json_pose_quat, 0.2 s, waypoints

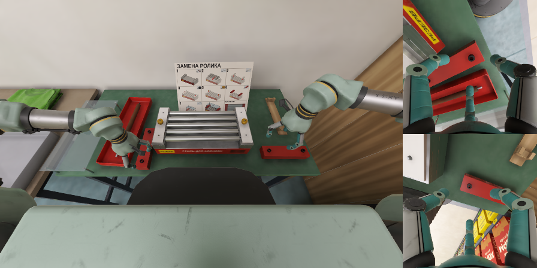R 393 -342 170, 0 0 -100, -17 -98 0, 86, tips 0 -51 147, 44 25 147, -44 25 147. L 337 286 107, 0 0 -100, -100 1 0, 86, tips 0 51 147, 44 -25 147, -44 -25 147. Base. Head 0 57. Camera 95 0 658, 54 0 -84, 0 -100 0
{"right": {"position": [0.393, -0.342, 0.170], "rotation": [0.002, 0.996, -0.087, -0.001], "gripper": 0.086, "thumb": [0.000, -0.051, 0.147], "index": [0.044, 0.025, 0.147], "middle": [-0.044, 0.025, 0.147]}, "left": {"position": [0.337, 0.286, 0.107], "rotation": [0.000, 0.705, -0.710, -0.002], "gripper": 0.086, "thumb": [0.000, 0.051, 0.147], "index": [0.044, -0.025, 0.147], "middle": [-0.044, -0.025, 0.147]}, "base": [0.000, 0.000, 0.000], "head": [-0.001, 0.999]}

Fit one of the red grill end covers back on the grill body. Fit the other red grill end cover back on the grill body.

{"right": {"position": [0.387, -0.348, 0.111], "rotation": [0.002, 1.000, 0.004, -0.001]}, "left": {"position": [0.337, 0.286, 0.085], "rotation": [0.000, 0.705, -0.709, -0.001], "index": [0.045, -0.026, 0.147], "middle": [-0.045, -0.025, 0.147]}, "head": [-0.002, 0.998]}
